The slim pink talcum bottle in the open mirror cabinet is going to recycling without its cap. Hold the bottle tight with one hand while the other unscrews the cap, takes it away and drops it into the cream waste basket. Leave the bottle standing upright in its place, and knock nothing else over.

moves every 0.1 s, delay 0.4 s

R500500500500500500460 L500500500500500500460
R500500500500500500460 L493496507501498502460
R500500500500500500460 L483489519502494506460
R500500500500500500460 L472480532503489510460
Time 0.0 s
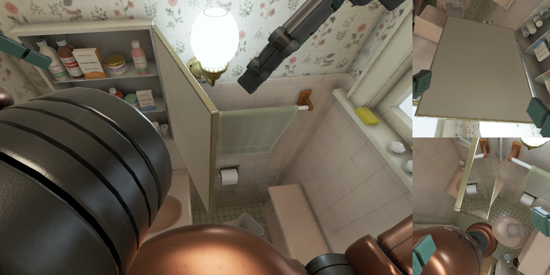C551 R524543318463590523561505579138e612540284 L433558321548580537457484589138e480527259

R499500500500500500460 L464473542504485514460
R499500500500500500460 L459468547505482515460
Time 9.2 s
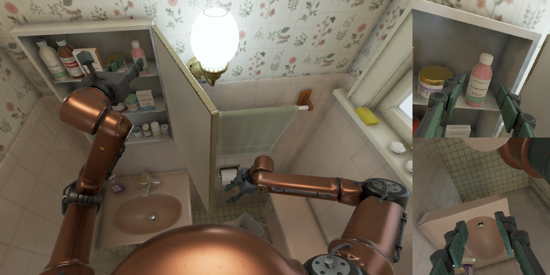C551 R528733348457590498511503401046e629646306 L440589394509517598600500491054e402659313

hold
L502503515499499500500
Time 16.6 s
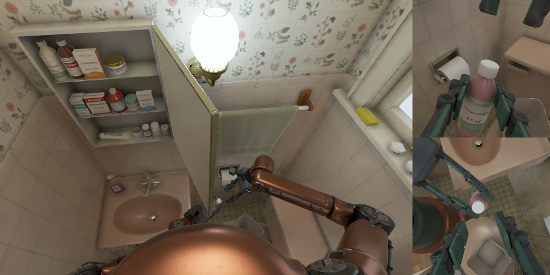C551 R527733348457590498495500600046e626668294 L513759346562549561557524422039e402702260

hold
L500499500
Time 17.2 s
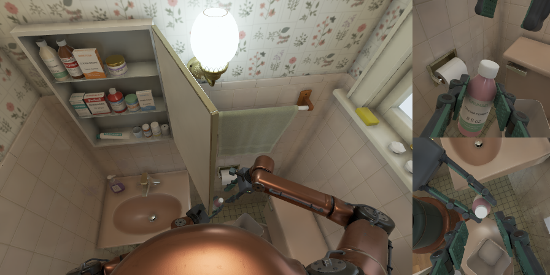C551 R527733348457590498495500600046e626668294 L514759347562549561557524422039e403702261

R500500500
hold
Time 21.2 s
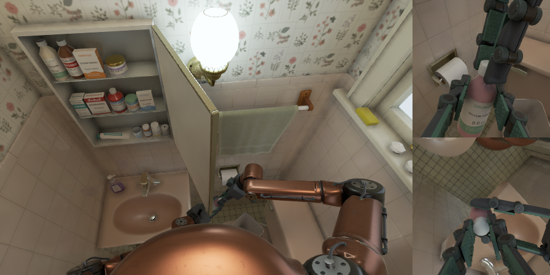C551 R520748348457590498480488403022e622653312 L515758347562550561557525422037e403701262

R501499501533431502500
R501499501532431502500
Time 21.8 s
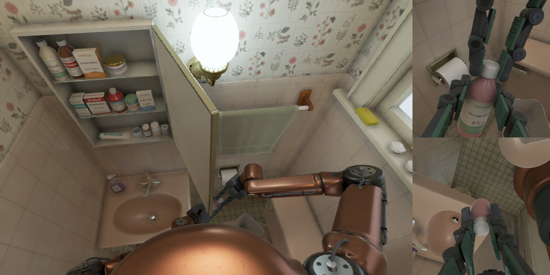C551 R520747348457590498576535446022e620643318 L515758347562550561557525422037e403702262

R502499500533431502500
R502499500533431502500
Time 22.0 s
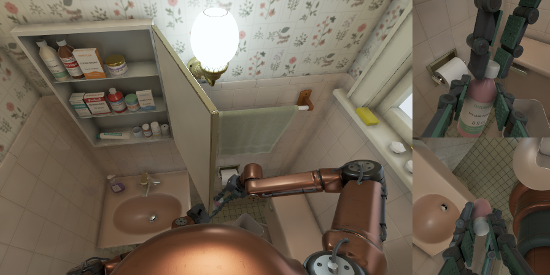C551 R520747348457590498589542483022e618639321 L515758347562550561557524422037e403702262

R502499500531434502500
R503496501523451501500
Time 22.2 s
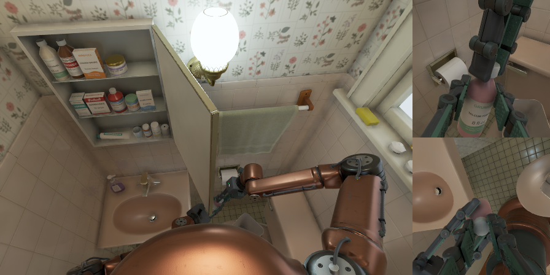C551 R520747348457590498587542524022e617636323 L515758347562550561557524422037e403701262

R503495501513471500500
R503495501
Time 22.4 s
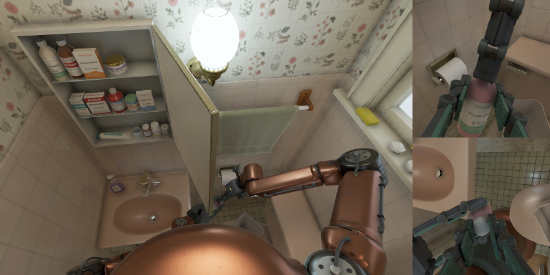C551 R520747348457590498571535561022e615632326 L515758347562550561557525422037e403702262

hold
hold
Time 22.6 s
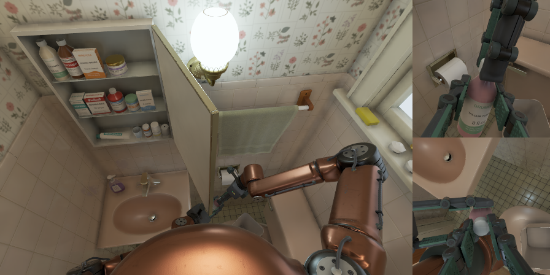C551 R520747348457590498547524585022e613628328 L515758347562550561557525422037e403702262

hold
hold
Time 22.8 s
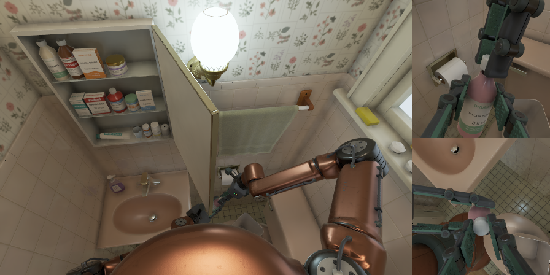C551 R521746348457590498538520590022e612626329 L515758347562549561557524422037e403702261

R504499502 L489497493
R509500504 L476495488501498500500
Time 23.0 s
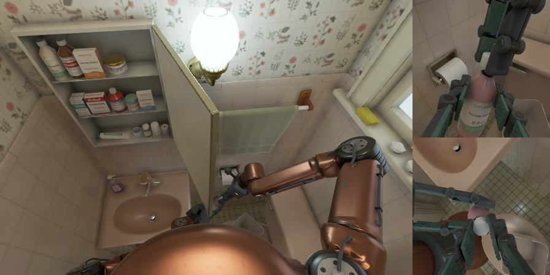C551 R521745348457590498537520591022e612625329 L515758347562549561557524422037e403702261

R514502507 L458494489501494501500
R517505507501500500500 L446492496502490501500
R519510506 L438492510502485501500e480497467
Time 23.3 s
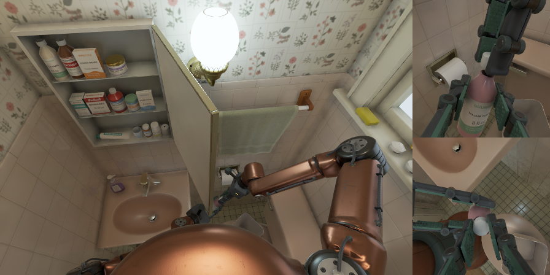C551 R521745348457590498537520591022e612625329 L515758347562549561557524422037e402702261

R521515504502501499500 L436493524502480502500e489500471
R521521502 L439493537503477502500e500503480
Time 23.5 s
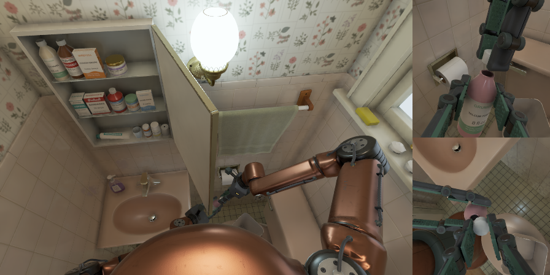C551 R522745349457590498537520591022e612624329 L511758345561550561558525422037e398701257

R520525500502501499500 L442491544503475502500
R519528498502501500500 L444485546503474501500
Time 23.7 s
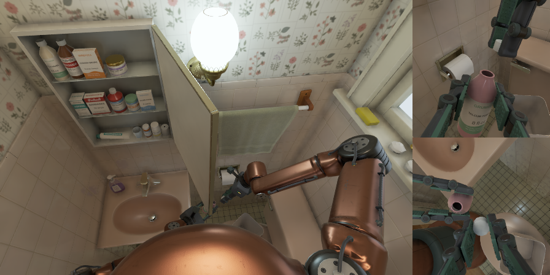C551 R525746350457590498537520591022e613623329 L502757345558549565562526426037e395700252

R517530495503501500500 L446476544503474500500
R516532494503502499500 L449466539504475499500
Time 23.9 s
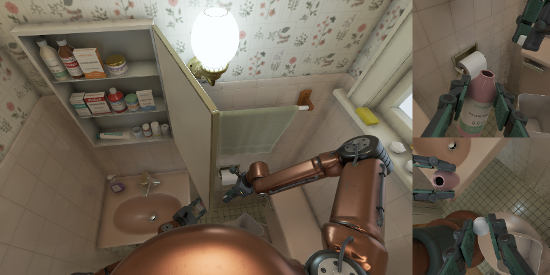C551 R529749351458591499538519591022e615625327 L492756349550549571569527433037e394701248

R515532492503502499500 L452456535504475498500
R514533492 L456448529505477497500e506503503
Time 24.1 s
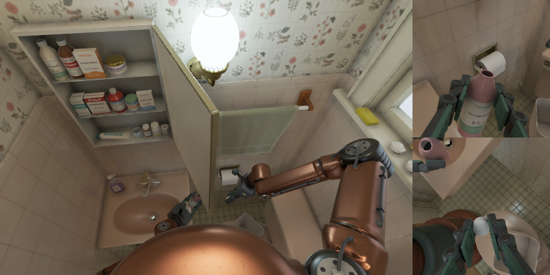C551 R531753351458591500538518591022e615628326 L483754356540548578577529443037e395702247

R513533491503501500500 L459442524505478497500e505502504
R513533491503501500500e505529485 L462437519505479496500e504501505
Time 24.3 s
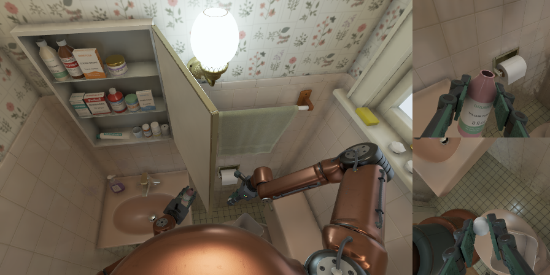C551 R534758350458591501539517591022e617632324 L475751363529547583584529454037e396702246

R512533491503501499500e505529484 L465434515505481495500e505501506
R513533490503501499500 L469432511505482495500e506501508
